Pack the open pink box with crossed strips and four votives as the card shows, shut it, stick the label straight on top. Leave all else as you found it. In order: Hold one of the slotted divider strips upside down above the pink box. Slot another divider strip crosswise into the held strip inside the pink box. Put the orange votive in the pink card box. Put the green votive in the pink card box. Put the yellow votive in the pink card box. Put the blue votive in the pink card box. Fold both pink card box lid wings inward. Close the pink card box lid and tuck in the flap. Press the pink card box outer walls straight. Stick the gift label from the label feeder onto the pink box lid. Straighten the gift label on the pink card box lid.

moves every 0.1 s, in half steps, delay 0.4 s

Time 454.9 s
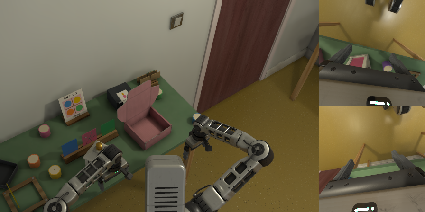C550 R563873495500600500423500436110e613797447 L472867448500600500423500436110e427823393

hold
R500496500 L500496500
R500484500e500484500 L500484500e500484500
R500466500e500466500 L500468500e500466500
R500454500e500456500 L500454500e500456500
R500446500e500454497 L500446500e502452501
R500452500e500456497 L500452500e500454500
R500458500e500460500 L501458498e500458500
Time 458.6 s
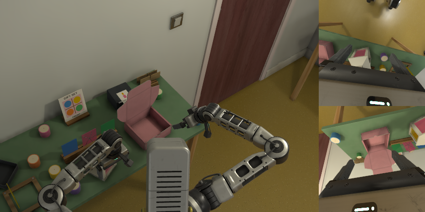C550 R543831513453576546427496432110e624784441 L472842448500600500423500436110e427798393

R446372504559480542500e510546506
R455362506574478537500e502550520
R467368511586480529500e495552530
R472384505592484518500e485544539
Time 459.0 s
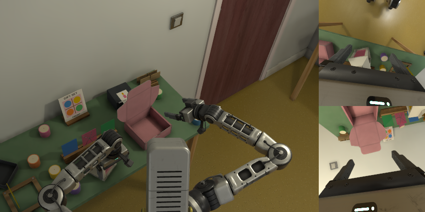C550 R531810515429540558435498424110e627792440 L472842448500600500423500436110e427799393

R471402491593486511500e479536543
R465418473593484506500e477534546
R461430456594484504500e471528549
R452450436595482500500e465518547
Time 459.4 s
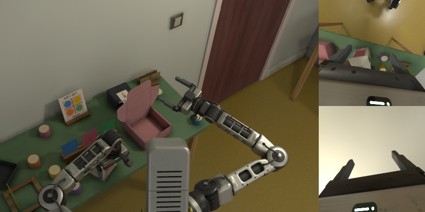C550 R522782517417487554445533424110e626803446 L472842448500600500423500436110e427799393

R447468420596480495500
R443490409596478493500
R444512405596476490500e458496543 Le501500498
R447534405595474487500e457484537 Le502500501
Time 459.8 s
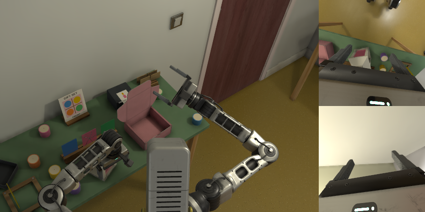C550 R513767507412457522452576457110e619808456 L472842448500600500423500436110e427799393

R453552410594470483500e459476533
R461572422589470479500e456470530
R471584438587470475500e459466526
R484592457584470469500e461464521
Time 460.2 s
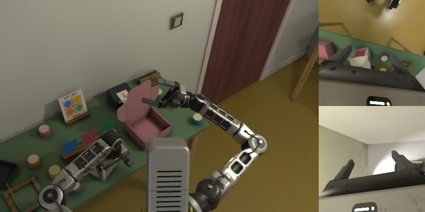C550 R503767489410462480460591506110e613809463 L472842448500600500423500436110e427798393

R497596476580470465500e462458517
R510594498575472464500e467456511
R521586515569474462500e471456507
R534574531564476460500e472454502
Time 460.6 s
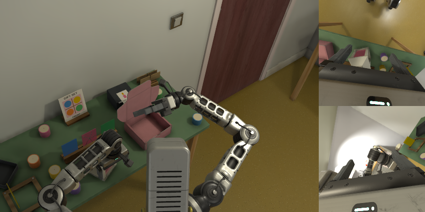C550 R495786473417510445468572561110e602801471 L472842448500600500423500436110e427799393

R543560542559480459500e474454499
R549544550555484457500e481456494
R554530554549488458500e482458493
R557518557542490460500e484460491
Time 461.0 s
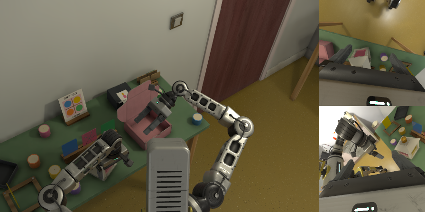C550 R499805475439560449469541585110e595791472 L472842448500600500423500436110e427799393

R557506554537494463500e485464490
R553496548531496466500e488468490
R550490543527498468500e491472489
R547488535523500473500e492474491
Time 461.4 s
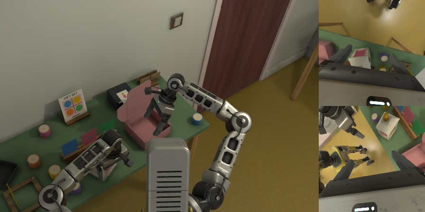C550 R511812487467590472468517593110e591782471 L472842448500600500423500436110e427799393

R539486528518500479500e495480490
R530486520513500482500
R521488515509500487500
R513494509507502492500
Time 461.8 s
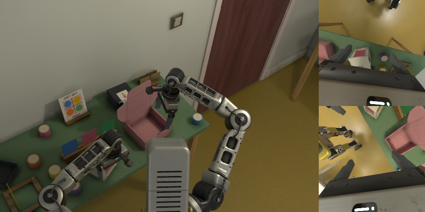C550 R522810496490599492469504595110e589776469 L472842448500600500423500436110e427799393

R507498504
hold
hold
L492500512507506501496
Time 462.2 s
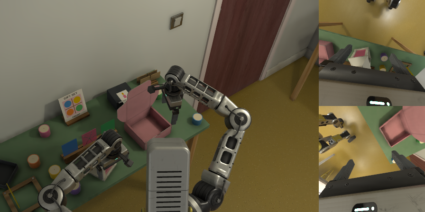C550 R527808500500600500470500595110e588774468 L472842448500600500423500436110e427799393

L484500528517514502486
L471496546530526502500
L461492561539536504490
L456486567545542509500e472506474
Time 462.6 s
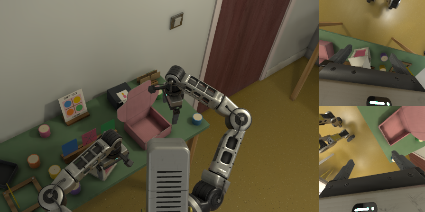C550 R528808500500600500470500595110e588774467 L472842449500600502422501438106e427799393

L455482564545542515491e472502471
R500500500 L455476559544542519500e475504474
L456470554541542522491e475506471
L457464550540542527500
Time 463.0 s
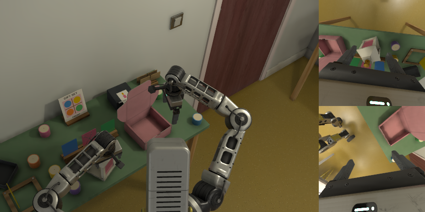C550 R528808500500600500470500595110e588774467 L464841461500596529409512461086e422800388

L458462543539540531491
L462460536538538533500
L464458533537538537491
L468456528536538538500
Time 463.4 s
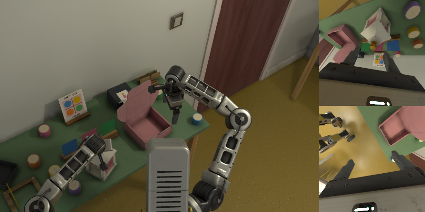C550 R528808500500600500470500595110e588774467 L454834474499582557400503494068e417801382

L472456521534536540492
L473454513533534541500e484496470
L477454509533532544492e483494467
L482454506532530546500
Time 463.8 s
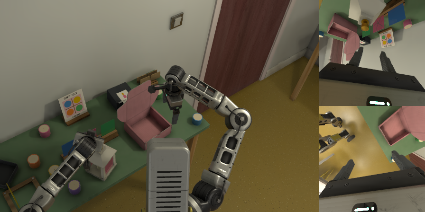C550 R528808500500600500470500595110e588774467 L447825481499562578406474520050e412803376

L483456501531530547496
L487458497531530547500
L491460492531528547500
L495462488529526549500
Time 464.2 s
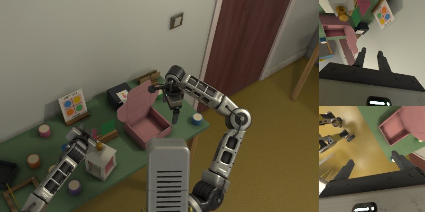C550 R528807500500600500470500595110e589774468 L441815483503542591427439530034e409802369

L497464482530526552500
L500466479530524552500
L502470476531524550500
L507472474529524549500
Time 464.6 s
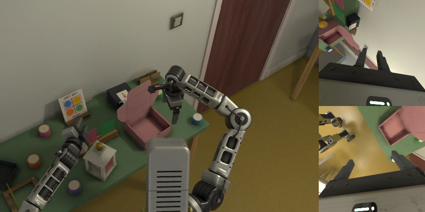C550 R528808500500600500470500595110e589774468 L439806482512523597461411525030e406802362

L508476470528522550500
L511480465530522552500
L514484462531522553500
L514488459531522550500
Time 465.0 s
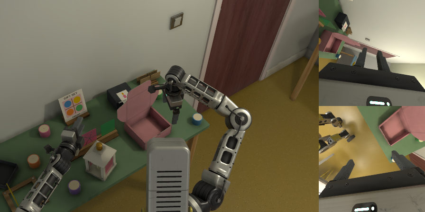C550 R528808500500600500470500595110e589774468 L440799476524507597502400507030e404799354

L515492458531520550500
L518496455531520550500
L519500450531522550500
L519504448534522550500
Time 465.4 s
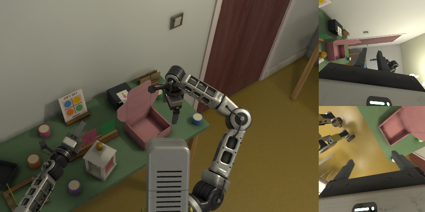C550 R528808500500600500470500595110e589774468 L443796468539498592539410481030e403797347

L518508445534522550500
L520512443533524547500
L520514440533524547500
L518520439535524546500
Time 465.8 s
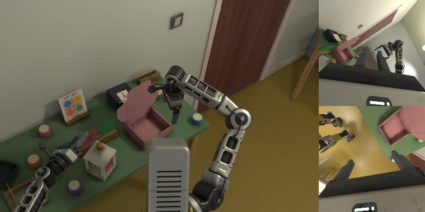C550 R528808500500600500470500595110e589774468 L447795457554494584564438454030e403799340

L518520439533524541500
L513518454525518532500e501504477
L508512470516512521500
L505506485508506509500
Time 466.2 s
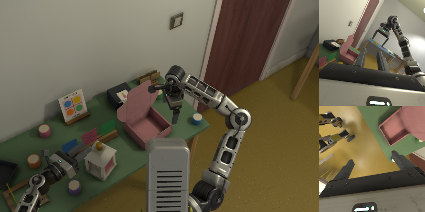C550 R528808500500600500470500595110e589774468 L451799444570496571569478431030e402803333

hold
hold
hold
B500500498
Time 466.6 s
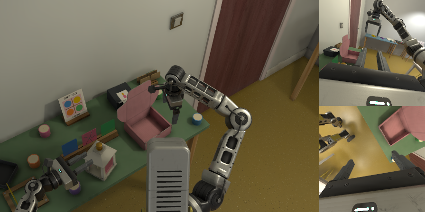C550 R528808500500600500470500595110e589774468 L453802437577500564564500423030e402804330

B500500492
B500500482
B500500472
B500500463
R503500500 L502500501 B500500455
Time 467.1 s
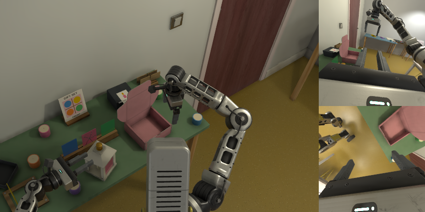C550 R529808500500600500471500596110e590774467 L453802437578500563563500422030e402804331

B500500448
B500500441
B500500435
B500500429
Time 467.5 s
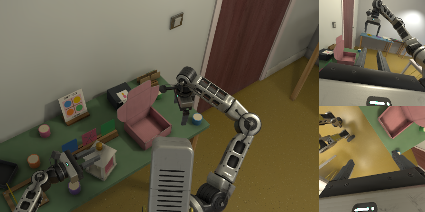C550 R544808499500600500481500598110e600774460 L462802445584500554554500416030e399804345

B500500425
R503500500 L503500500 B500500422
B500500420
B500500419
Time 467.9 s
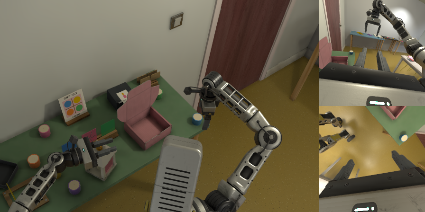C550 R570808493500600500501500600110e618774443 L479802456593500537537500407030e398804370

B500500420
B500500422
B500500424
B500500427
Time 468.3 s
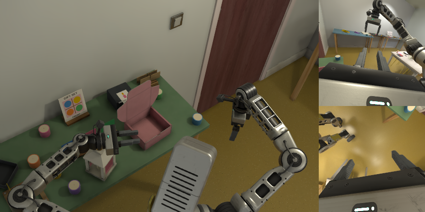C550 R600808479500600500525500597110e635774419 L503802465599500514514500401030e404804401

B500500432
B500500438
R499500502 B500500444
L497500500 B500500451
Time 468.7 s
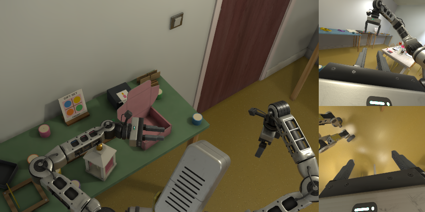C550 R625808459500600500547500588110e645774392 L527802468600500490490500400030e416804429

R499500502 B500500460
B500500469
B500500477
R499500502 L499500502 B500500486
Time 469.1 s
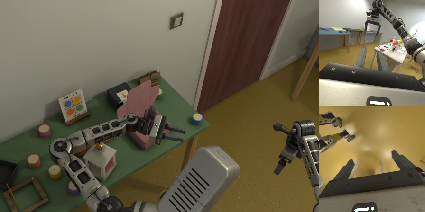C550 R639808442500600500560500580110e648774376 L544802466597500475475500403030e426804443

R497500503 B501500495
B507500498
L499500502 B518500496
B530500493
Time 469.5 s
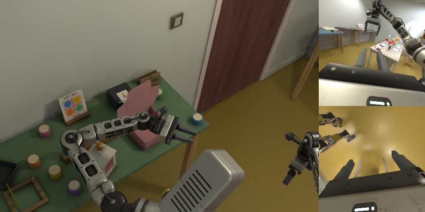C550 R645808432500600500567500574110e648774363 L553802464594500466466500406030e435804454

B541500491
B549499488
B556499486
B561499485
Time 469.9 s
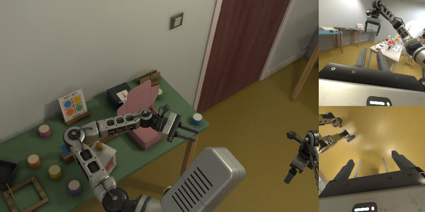C550 R648807437500600500568500573110e650774368 L556801470594500465465500406030e438804462

B565499484
B566499484
B565499484
B562499485
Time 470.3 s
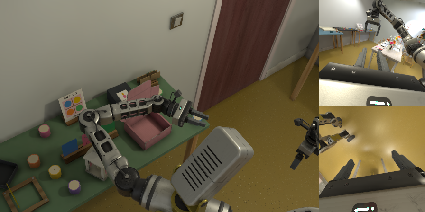C550 R660808455500600500571500571110e659774386 L569801492592500461461500408030e451804487

B557499486
B551500488
B543500490
B533500492
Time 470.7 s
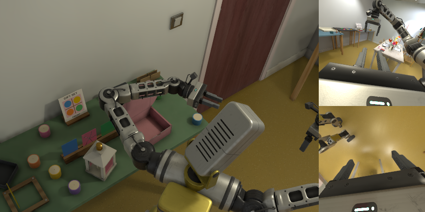C550 R675808475500600500574500567110e670774406 L586802516590500457457500410030e468804517

B522500494
B511500497
R498498496 B503500501
B500500508
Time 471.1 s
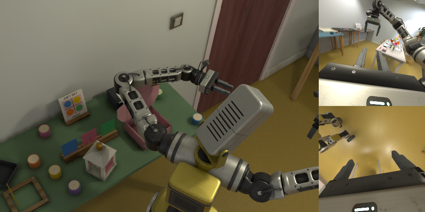C550 R684808488500600500576500565110e677774417 L597802532589500454454500411030e477804534

B501500515
B504500522
R500500503 B505500530
L499500502 B506500537
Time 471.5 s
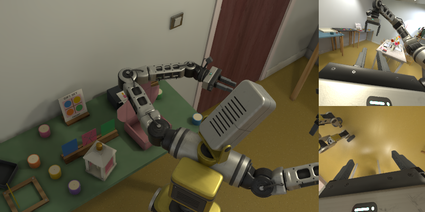C550 R686808491500600500576500565110e680774422 L598801535589500454454500411030e480804540

R499500502 B507500543
R499500502 B508500549
R499500502500498500500 L499500502 B508500555
R499500502 B509501561
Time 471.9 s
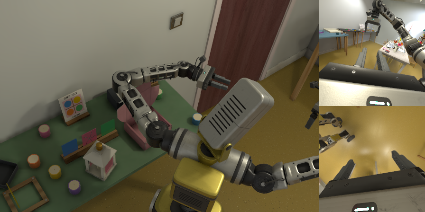C550 R682808503500600500570500571110e682774434 L591802540593500462462500407030e473804534

B510501566
R499500502 B510501570
B511501574
B511501577
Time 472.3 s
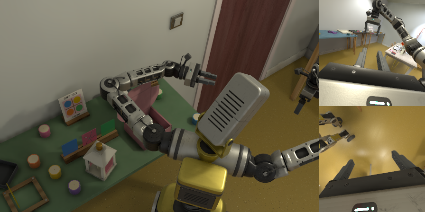C550 R671808526500600500557500582110e682773458 L575801546598500478478500402030e459804521

B511500579
B512500581
B512501583
R499500502 B512501584
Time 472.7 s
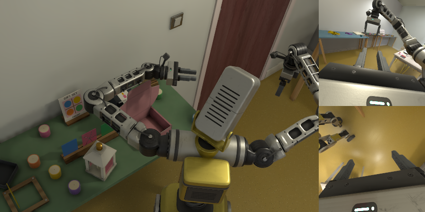C550 R650808553500600500537500593110e676773489 L552801552600500500500500400030e445804501

B512501583
L498500499 B512501582
B512501580
B512501578
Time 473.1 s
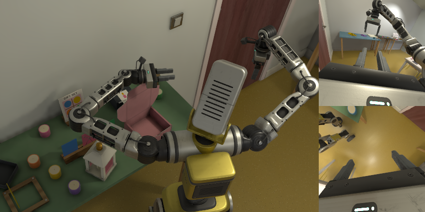C550 R620808577500600500513500599110e661773521 L526801551597500525525500403030e435804475

B511501576
B511501573
R501500498 B510500568
L502500501 B509500563
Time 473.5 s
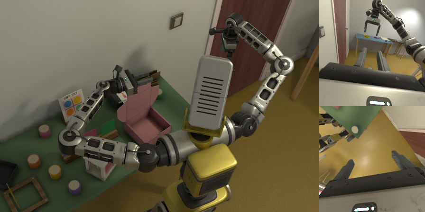C550 R586808592500600500488500599110e640773549 L501801544588500548548500412030e431804448

B508501558
B508501553
B507500547
R502500501 B506500541
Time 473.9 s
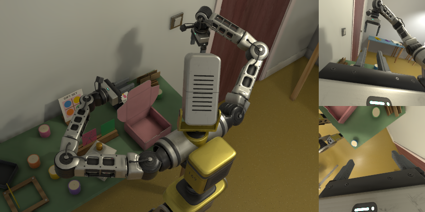C550 R555808598500600500467500595110e616773567 L481802533576500565565500424030e434804425

B505500534
B504500526
R501500498 L502500501 B503500519
R503500500 B502500512
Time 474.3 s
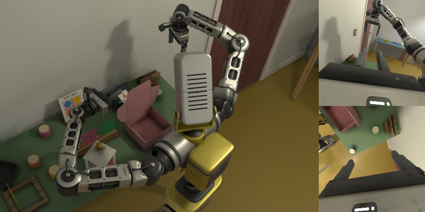C550 R533808599500600500454500589110e598773577 L470802523565500576576500435030e438804410

R503500500500502500500
R502500501
hold
hold
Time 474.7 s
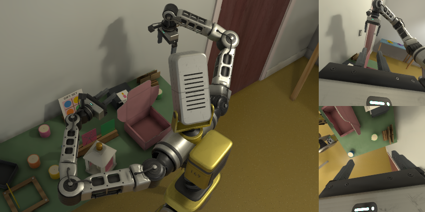C550 R523808598500600500448500586110e590774580 L465801519560500580580500440030e440804403

hold
R496514507500500500496
R493534515 L500502500
R488560526500498500496
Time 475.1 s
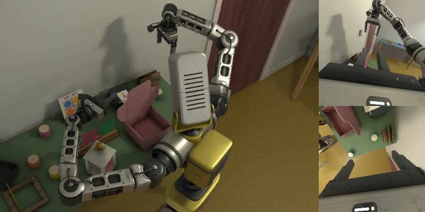C550 R523808598500600500449500586110e590774580 L465801519560500580580500440030e440804403

R483580538
R479592543500498500496
R478596544500498500500
R479596546500498500496
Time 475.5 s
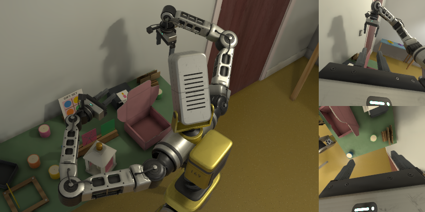C550 R522815601500600500449500586102e589776582 L465802519560500580580500440030e440804403

R481596544e473544519
R479596543502498501496
R478596544502498501500
R478596544502498501496
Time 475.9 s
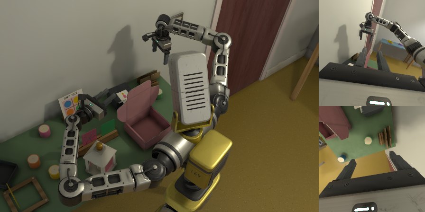C550 R517835611500600499447501585094e585784586 L465802519560500580580500440030e440804403

R479596543500498500500 L500500500
R479592543500498500496
R479586540502498501500
R484566531502498501496
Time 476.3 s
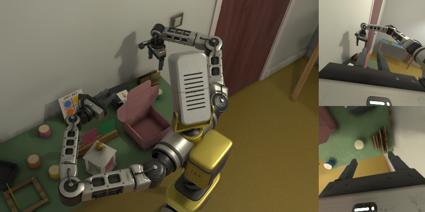C550 R513857620500600500446500584086e577793589 L465802519560500580580500440030e440804403

R490542521
R495518509502500501496
hold
R500500500500500500496
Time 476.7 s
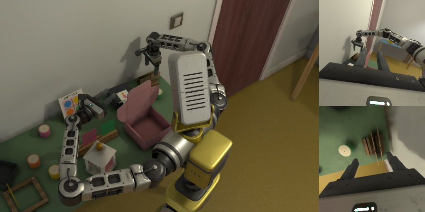C550 R509875629501600500445501583078e567802590 L465802519560500580580500440030e440804403

hold
R500500500500500500496
hold
R500498500500500500496
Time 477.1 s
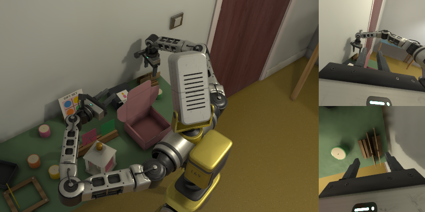C550 R508878630500600500445500583070e565804590 L465802519560500580580500440030e440804403

R500500500
R502514501500498500496
R503530500
R503544500500498500496
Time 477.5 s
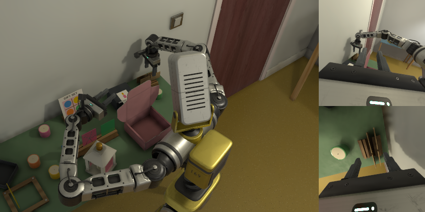C550 R508878630500600500445500583062e565804590 L465802519560500580580500440030e440804403

R502550501
R500546500500498500496
R500536500
R500522500500500500496
